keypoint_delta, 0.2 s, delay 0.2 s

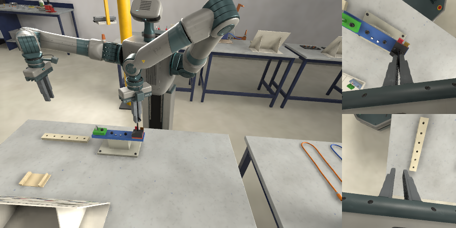R -584 516 796, 0 100 0, -4 0 -100, 21. L -123 526 664, 0 100 0, 81 0 59, 5. Base. Camera 724, 4 59 81, 100 -6 0

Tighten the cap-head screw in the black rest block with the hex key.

R500500499 L500502500495501497504501502 B500500500
